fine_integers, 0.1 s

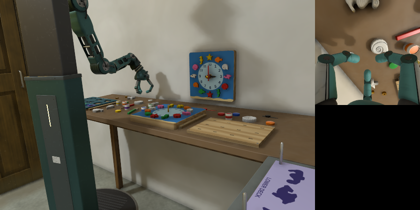R 483 -132 63, 0 1 -100, -35 93 1, 42, tips 0 -29 136, 25 15 137, -25 15 137. Base. Camera -876 -833 325, 89 39 -22, 39 -92 -6
48279,-13228,6269,5663,-30874,-165,4176,0,-2920,13599,2529,1460,13685,-2523,1457,13664,0,0,0

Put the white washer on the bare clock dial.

51184,-17060,5560,3497,-31206,-32,4151,0,-2929,13601,2533,1474,13677,-2552,1464,13654,-16,0,1
